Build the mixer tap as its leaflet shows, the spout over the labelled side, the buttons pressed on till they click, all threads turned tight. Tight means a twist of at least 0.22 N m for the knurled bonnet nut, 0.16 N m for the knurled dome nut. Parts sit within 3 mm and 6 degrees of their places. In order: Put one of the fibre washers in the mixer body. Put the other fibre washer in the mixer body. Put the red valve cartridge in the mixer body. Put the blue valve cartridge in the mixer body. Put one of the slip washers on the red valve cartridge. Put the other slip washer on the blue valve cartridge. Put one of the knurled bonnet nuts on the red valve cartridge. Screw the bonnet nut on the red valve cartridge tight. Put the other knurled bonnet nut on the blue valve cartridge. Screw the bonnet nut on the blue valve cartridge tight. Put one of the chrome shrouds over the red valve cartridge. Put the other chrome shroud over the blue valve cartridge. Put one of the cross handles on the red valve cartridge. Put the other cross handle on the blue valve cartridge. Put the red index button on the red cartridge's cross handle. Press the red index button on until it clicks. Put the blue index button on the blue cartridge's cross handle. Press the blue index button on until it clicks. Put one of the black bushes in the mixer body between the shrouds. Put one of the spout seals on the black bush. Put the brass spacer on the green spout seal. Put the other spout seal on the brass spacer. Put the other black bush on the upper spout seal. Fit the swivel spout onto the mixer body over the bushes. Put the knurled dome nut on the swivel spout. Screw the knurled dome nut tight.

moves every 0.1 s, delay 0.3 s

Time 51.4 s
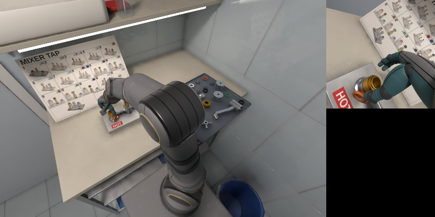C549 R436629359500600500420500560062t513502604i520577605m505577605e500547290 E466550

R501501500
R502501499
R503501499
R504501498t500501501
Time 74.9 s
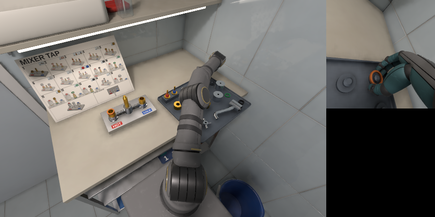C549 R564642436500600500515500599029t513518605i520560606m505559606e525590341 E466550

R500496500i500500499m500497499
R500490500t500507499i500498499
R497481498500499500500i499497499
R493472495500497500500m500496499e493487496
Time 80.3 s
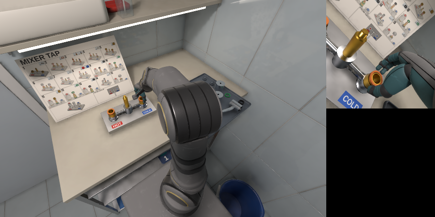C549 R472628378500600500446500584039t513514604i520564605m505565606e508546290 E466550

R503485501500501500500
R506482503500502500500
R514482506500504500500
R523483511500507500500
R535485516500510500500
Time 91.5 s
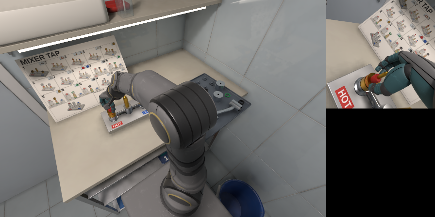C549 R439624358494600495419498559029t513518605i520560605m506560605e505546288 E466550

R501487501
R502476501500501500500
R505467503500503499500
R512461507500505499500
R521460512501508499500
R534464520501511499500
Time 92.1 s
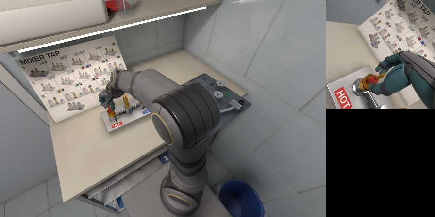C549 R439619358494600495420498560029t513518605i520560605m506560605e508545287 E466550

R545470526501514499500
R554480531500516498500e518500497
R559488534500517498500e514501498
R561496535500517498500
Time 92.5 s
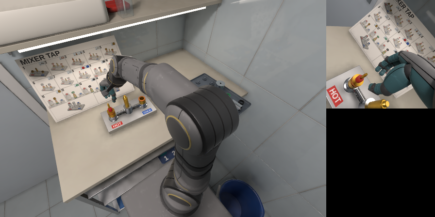C549 R446606362494600496426498567029t513518605i520560605m506560605e514545285 E466550

R562501536501517498500
R562506535501517498500
R562509535501516498500
R561513535500516498500
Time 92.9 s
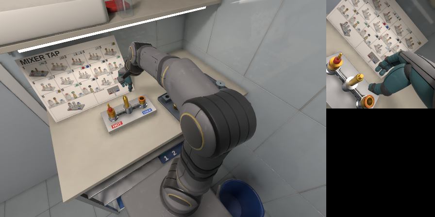C549 R465602373495600497440499580029t513518605i520560605m506560605e517545284 E466550

R561515535500516498500
R559519534501516498500
R558521533501516498500
R553524530501516498500
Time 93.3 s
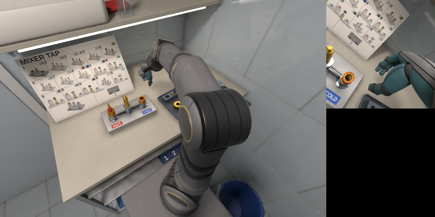C549 R486605384497600498455500590029t513518605i520560605m506560605e513545288 E466550

R547525527501514498500
R537525521501512499500
R528525516501510499500
R516522509
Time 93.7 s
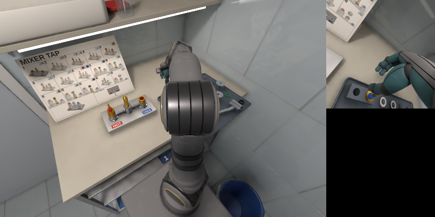C549 R505612394498600499472500596029t513518605i520560605m506560605e506547296 E466550

R508518505500504499500
R502511501
hold
hold
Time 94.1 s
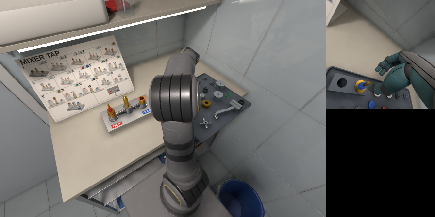C549 R513620399499600500483500598029t513518605i520560605m506560605e503549302 E466550

hold
R500500501
hold
hold
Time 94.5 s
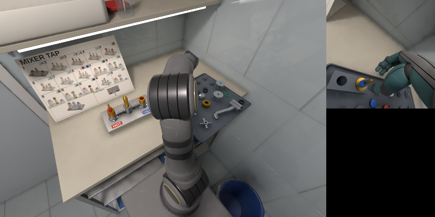C549 R514622399500600500484500599029t513518605i520560605m506560605e503549303 E466550

R500502500
R499505500
R499510499
R500514499
R500519500
R501521500
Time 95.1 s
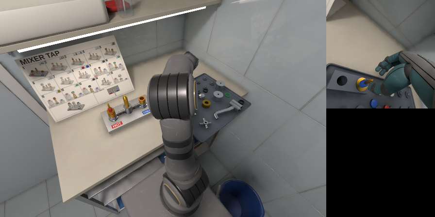C549 R514624399500600500484500599029t513518605i520560605m506560605e502550303 E466550

R500521501
R501519500
R500516500
R500512500
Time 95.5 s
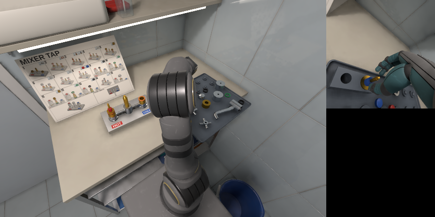C549 R514630399500600500484500599029t513518605i520560605m506560605e502551305 E466550

hold
hold
hold
hold
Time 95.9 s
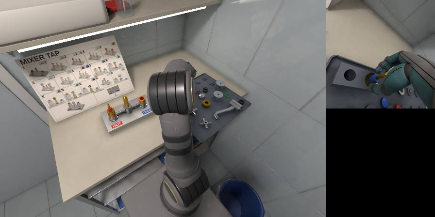C549 R514635399500600500484500599029t513518605i520560605m506560605e502551307 E466550

Rt500506500i500495500m500496500
hold
Rt500506500i500495500m500496500
Rt500505500i500494500m500496500
Rt500505500i500495500m500496500
Rt500505500i500494500m500496501
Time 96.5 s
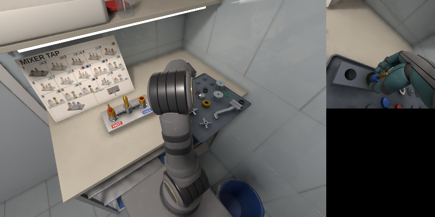C549 R514635399500600500484500599021t513523605i520556605m506557605e502551307 E466550

Rt500501500i500498500m500495501
Ri500499499m500495500
Rt500504499i500496499m500499499
Rt501510497i499495498m499498498
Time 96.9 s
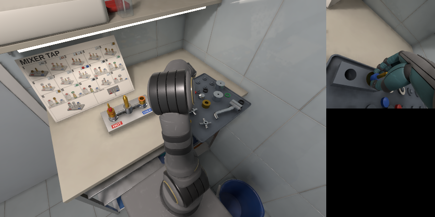C549 R514635399500600500484500599014t513526605i520552606m506553606e502551307 E466550

Rt501513497i499494499m499497498
hold
R500497501t501511497
R500492501t501510497
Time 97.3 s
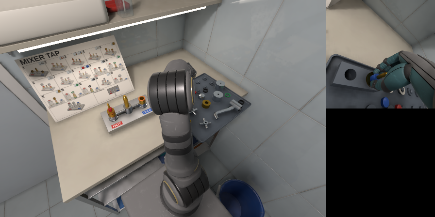C549 R514635399500600500484500599012t513527605i520551605m505551605e502552307 E466550

R499484500i499493498e497497493
R499475500
R495470497501498500500
R487468494500495500500t501511496i498492497m500496498
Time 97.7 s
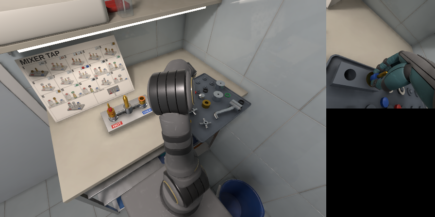C549 R514633399500600500484500599011t513528605i520551606m505551605e502551306 E466550

R476468487500492500500t502512496m500495498
R463469481500489500500t502513496i498491497
R453471476500487500500
R446475472500486500500
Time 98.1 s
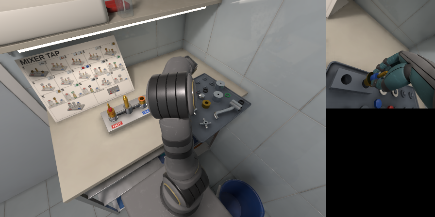C549 R511624398500600500481500598011t512528605i520551606m505551605e503549301 E466550

R444479470500486500500
R443483470500485500500
R446488472500486500500
R451493475500487500500
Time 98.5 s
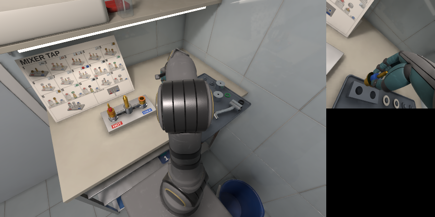C549 R496615390500600501467499594010t512528605i520551606m505551605e510545290 E466550

R460499479500489500500
R470505484500491500500
R481509490499493500500
R490512495
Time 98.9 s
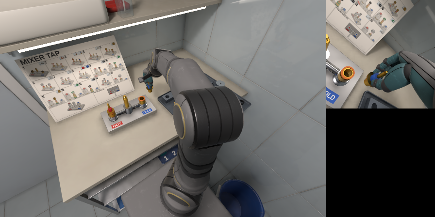C549 R478611381500600501452499588010t512528605i520551606m505551605e515545286 E466550

R496511498
R499507500
hold
hold
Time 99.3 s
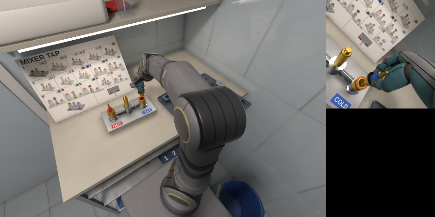C549 R472614378500600500446500584010t512528605i520551606m505551605e514545287 E466550

hold
R501502500501500502500
R502505500501500503500
R502510500501500503500
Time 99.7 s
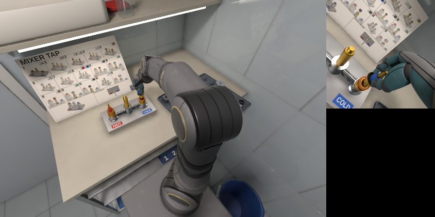C549 R472615377500600500446500584010t512528605i520551606m505551605e513545287 E466550

R501514501
R500517500500500501500
R500518501
R501517500
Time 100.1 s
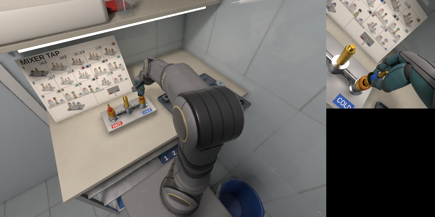C549 R472618377497600501446497584010t512528605i520551606m505551605e513545287 E466550

R501515501
hold
hold
R500502500
